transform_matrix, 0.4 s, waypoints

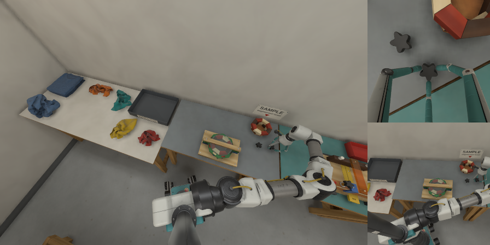R 249 -804 29, 0 0 -100, -3 -100 0, 45, tips 0 -28 199, 26 14 199, -26 15 199. Base. Camera 50 -27 1044, 49 -9 -87, -19 -98 -1
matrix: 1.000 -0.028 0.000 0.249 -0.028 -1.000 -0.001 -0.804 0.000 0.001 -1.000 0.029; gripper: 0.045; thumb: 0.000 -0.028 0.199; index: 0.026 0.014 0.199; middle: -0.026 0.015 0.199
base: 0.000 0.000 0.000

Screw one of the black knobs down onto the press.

matrix: 1.000 -0.027 0.000 0.249 -0.027 -1.000 0.000 -0.804 0.000 0.000 -1.000 0.029; gripper: 0.018; thumb: 0.000 -0.007 0.194; index: 0.001 0.001 0.192; middle: -0.002 0.001 0.192
